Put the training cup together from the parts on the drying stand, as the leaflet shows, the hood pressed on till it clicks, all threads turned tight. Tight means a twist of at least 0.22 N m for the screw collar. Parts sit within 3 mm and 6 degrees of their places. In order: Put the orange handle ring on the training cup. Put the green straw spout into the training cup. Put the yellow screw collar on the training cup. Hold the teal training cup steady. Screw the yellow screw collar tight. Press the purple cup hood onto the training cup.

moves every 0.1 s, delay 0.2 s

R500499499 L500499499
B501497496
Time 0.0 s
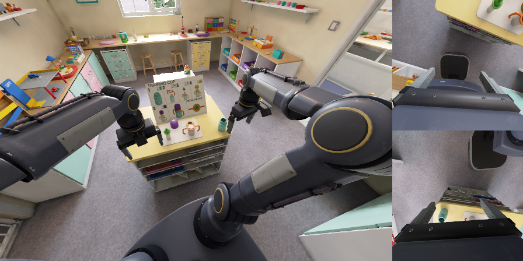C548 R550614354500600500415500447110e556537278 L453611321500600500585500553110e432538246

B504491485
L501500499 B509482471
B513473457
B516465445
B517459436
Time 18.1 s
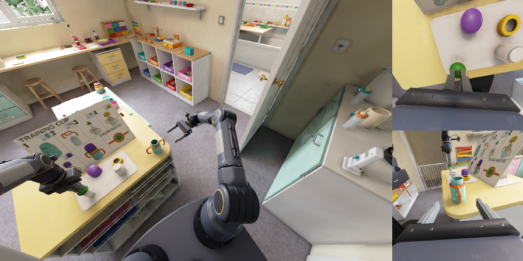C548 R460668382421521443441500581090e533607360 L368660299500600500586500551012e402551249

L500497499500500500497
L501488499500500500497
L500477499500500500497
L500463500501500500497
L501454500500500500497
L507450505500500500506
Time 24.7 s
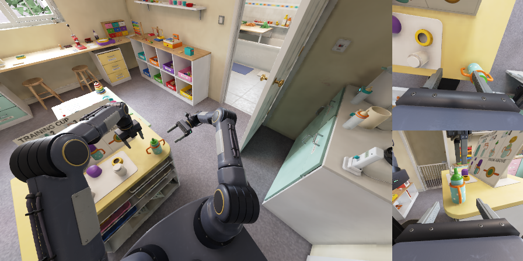C548 R460668382421521443441500581090e533607360 L415652358500600500561500579072e425565285

L461509484500482500500
L460511483500482501500
L462515484500482501500
L468525486500485500500
L475534490500489500500
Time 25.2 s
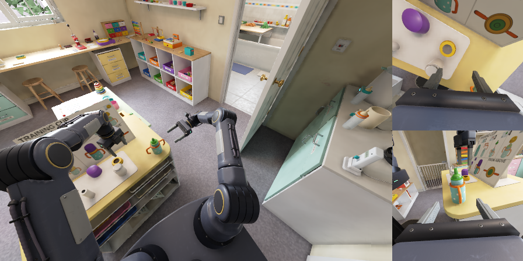C548 R460668382421521443441500581090e533607360 L394658350500600500531500595072e417566282

L485533493500493500500
L495524497
L500513498
hold
hold
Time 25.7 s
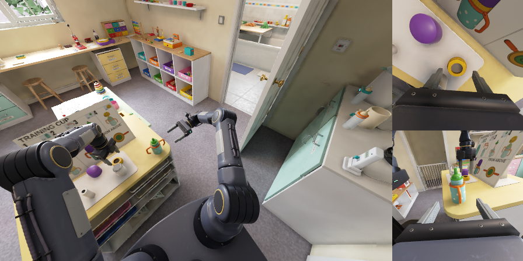C548 R460668382421521443441500581090e533607360 L383673345500600500513500599072e411573285

hold
hold
R491502492500500500490 L500511498
R481505486 L500521498500500500496
R472507480 L499522498
R469508477500500500488 L499515498
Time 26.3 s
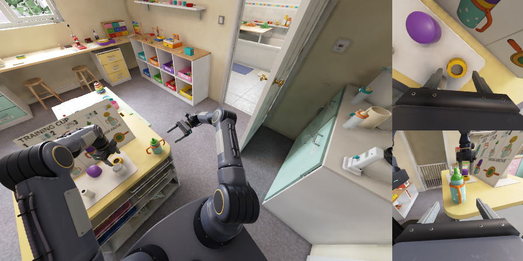C548 R459668381421521443442500581090e533607360 L383676345500600500513500599072e411574285

R468508475 L500507498
R470508477500500500494
R476506482
R481504486
R486503489
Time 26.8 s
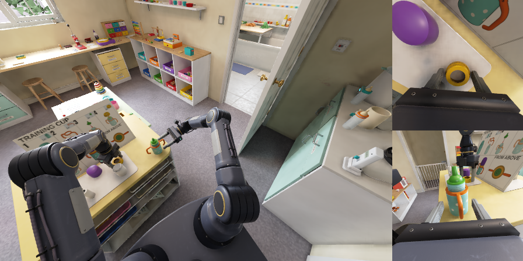C548 R443673370421520442441500581068e526607359 L383683345500600500513500599068e410578287

R490502491 L500500499501500500497
R495500495
L500499499500500500500
R500499499
R500499499500500500460 L501499499500500500496
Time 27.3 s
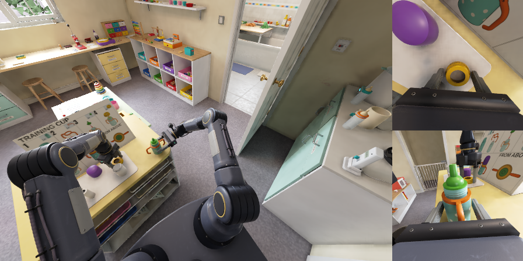C548 R436675365421521442441500581068e523607359 L383683345500600500513499599068e410577287

R500499499500500500460
R500499499500500500460 L500499499500500500496
hold
L500500499500500500496
hold
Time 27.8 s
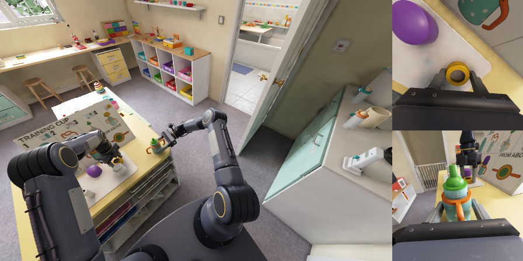C548 R436675365421520443441500581068e522607359 L383683345500600500513500599059e410577287

R501499499501500500460
R501500499501500500490
R500500499500500500490
R500500499500500500490
hold
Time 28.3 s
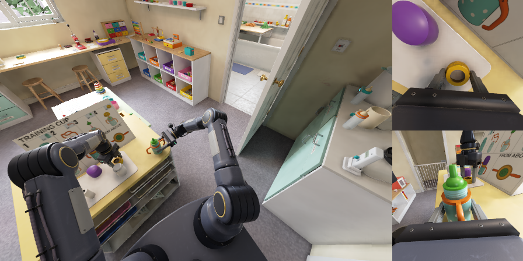C548 R436675365421521443441500581058e523607359 L383683345500600500513500599059e410578287

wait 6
L501500500
hold
hold
L500500499
L500498499
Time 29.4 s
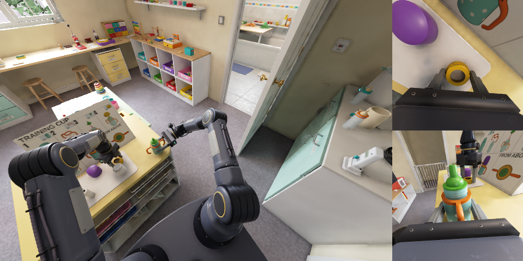C548 R436675365421521443441500581058e522607359 L383683345500600500513500599059e410578288

L500489499
L501479500500499500500
L508472507500495500500
L516471516500490500500
L523474525500486500500
L526480528500484500500
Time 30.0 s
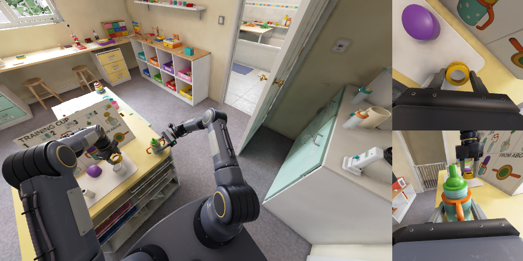C548 R436675365421521443441500581058e523607359 L385674348500600500508500600059e412574286

L529482529500483500500
L529482526500483500500
L531481524500482500500
L533482519500482500500
L535483513501482500500
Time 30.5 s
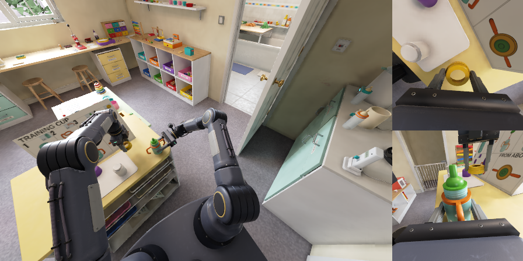C548 R436675365421521443441500581058e522607359 L400663362500600500478500597059e423576292

L537482509501482500500
L537481504500483500500
L539482500500483500500
L541482497500482500500
L540485495500483500500
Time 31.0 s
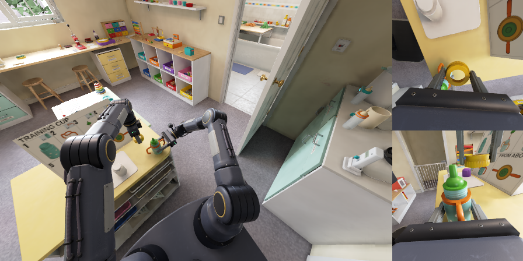C548 R436675365421520443441500581058e522607359 L419654368500600500447500585059e435575294

L537495495500484500500
L530506495500487500500
L517515497500493499500
L505517498
L500512498
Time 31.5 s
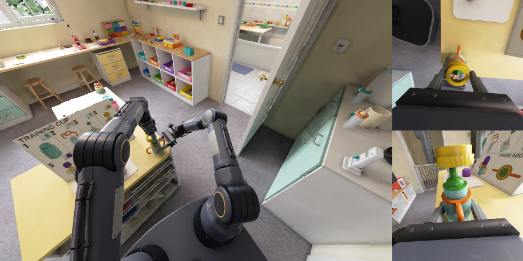C548 R436675365421520443441500581058e522607359 L438652367500600500426500567059e447569292

L500503499500500500500
hold
hold
hold
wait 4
L499499498
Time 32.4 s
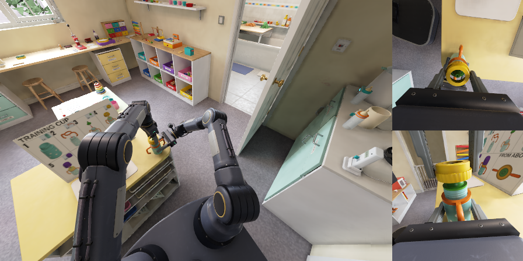C548 R436675365421520442441500581058e522607359 L438656367500600500426500567059e448571293

hold
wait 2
L500505498
L501511498
L501513498
L500511499
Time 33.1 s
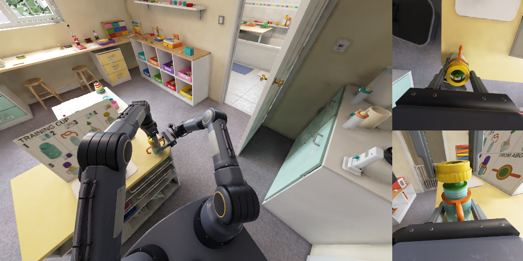C548 R436675365421521443441500581058e522607359 L438657367500600500426500567059e448571293

L499510499
L499508498
hold
L500501498
hold
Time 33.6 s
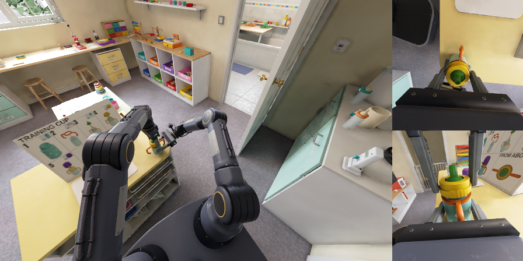C548 R436675365421521442441500581058e522607359 L438662367500600500426500567059e448573294

hold
L499501498500512500505
L499501498500526500500
L499501498500540500500
L499502498500548500500
L499501498500553500500
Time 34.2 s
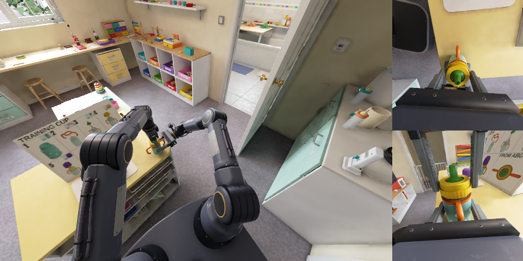C548 R436675365421520442441500581058e522607359 L438662367500600500445500583059e446573295

L499501498500554500500
L499501498500555500500
L500501498500555500500
L500501498500554500500
L500501498500556500500
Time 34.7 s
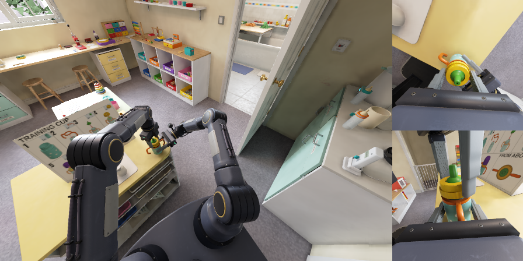C548 R436675365421521443441500581058e522607359 L438663367500600500537500593059e440573294

L499500498500556499500
L499500498500554499500
L500500498500554500500
L500500498500555500500
L500500498500553500500
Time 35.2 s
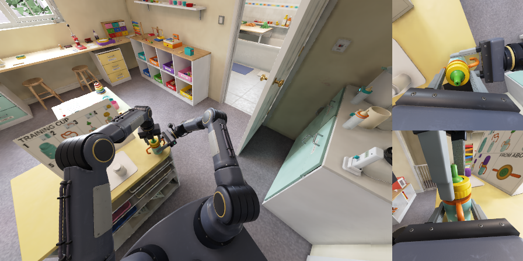C548 R436675365421521442441500581058e522607359 L438663367500600500598500518059e433574294

L500500498500554500500
L500500498499555500500
L500500498499553500500
L500500498500554499500
L500500498500555499500
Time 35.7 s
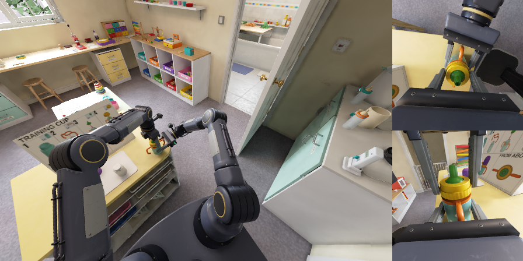C548 R436675365421520442441500581058e522607359 L439663367500600500568500427059e427576294

L500500498500554500500
L500500498499555500500
L500500498499553500500
L499500498500553500500
L499500498500554500500
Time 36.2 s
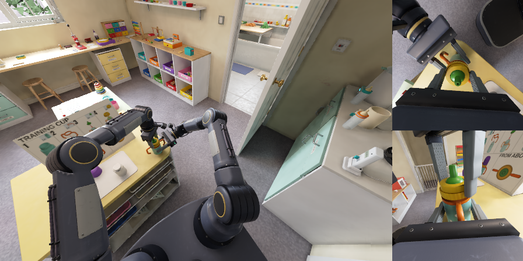C548 R436675365421520442441500581058e522608359 L439663367500600500475500403059e422579294

L499500498500553500500
L500500498500547500500
L500500498500537500510
L500500498499522500508
hold
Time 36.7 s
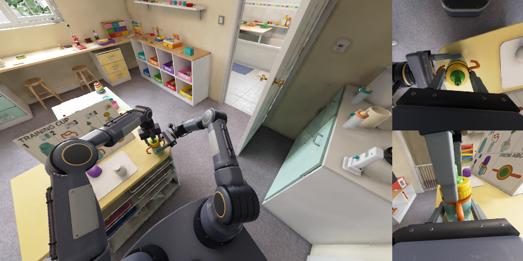C548 R436675365421520442441500581058e522607359 L439663367500600500408500462059e418582294

L500500498500501500500
hold
hold
hold
hold
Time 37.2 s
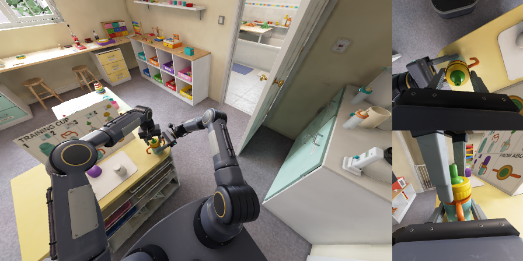C548 R436675365421520442441500581058e522607359 L439663366500600500403500474067e417583294

L500498499500497500500
L500499499500487500500
L499499499500475500500
L500499499500461500500
L500499499500450500500e505498501
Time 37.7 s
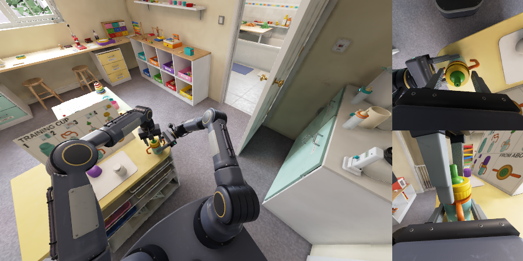C548 R436675365421520442441500581058e522607359 L439664366500600499408500462067e417583294

L500499499500446500500
L499499499500446500500
L500499499500446501500
L500499499500445501500
L500499499500446500500
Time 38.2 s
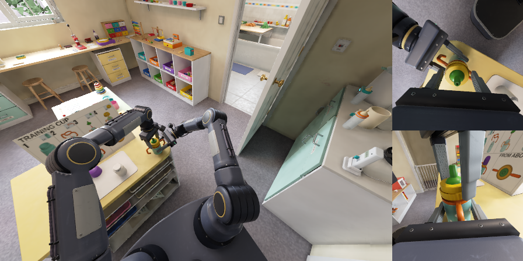C548 R436675365421520442441500581058e522607359 L438663367500600500475500403067e420580294

L500499498500445500500
L500499498500445500500
L500499499500446500500
L500500499500445500500
L500500499500444500500
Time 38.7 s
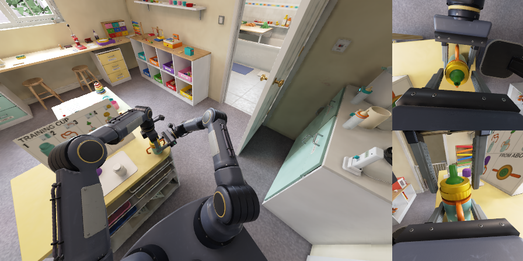C548 R436675365421520442441500581058e522607359 L438663366500600500568500427067e426577294

L500499499500446500500
L500499499500445500500
L500499498500445500500
L499500498500446500500
L500499499500446500500
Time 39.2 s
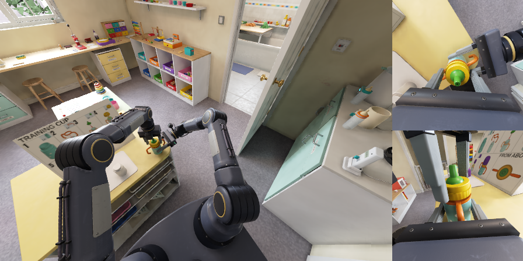C548 R436675365421520442441500581058e522607359 L439663367500600500598500520067e432575294

L500499499500445500500
L500499499500446500500
L499499498500446500500
L499499499500446501500
L500499499500447501500
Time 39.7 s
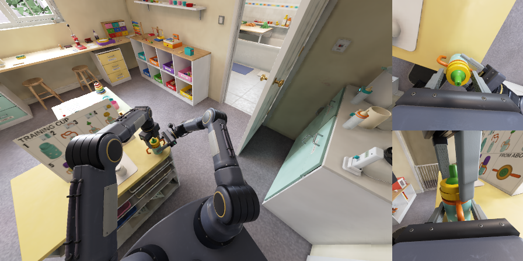C548 R436675365421520442441500581058e522607359 L438663367500600500535500594067e439573294

L500499499501454500500
L500500498501465500500
L499500498500480500500
hold
hold
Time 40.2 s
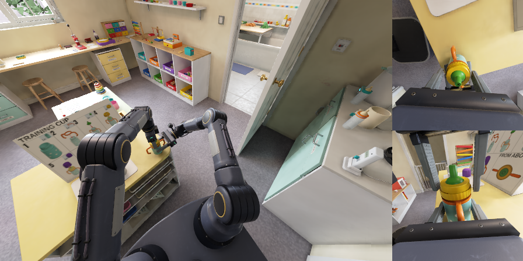C548 R436675365421520442441500581058e522607359 L438663367500600500456500590067e445573294

L500499499500500500496
hold
L500499499500500500496
hold
L500499499500501500496
hold
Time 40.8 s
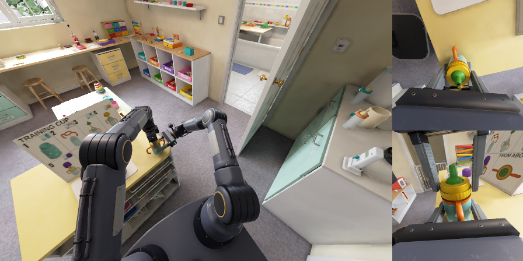C548 R436675365421520442441500581058e522607359 L438663367500600500454500589063e446573295

L499499498501500500496
hold
L500499499
L501500499500500500496
hold
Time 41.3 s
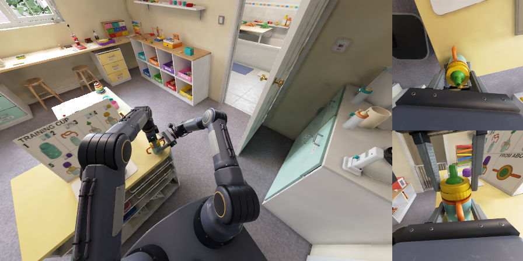C548 R436675365421520442441500581058e522607359 L438663367500600500454499589059e446573294

L500499498500500500496
L500499498500500500505
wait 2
L500500498500512499500
L500500498500525500500
L500500498499537500500
L500500498499546500500
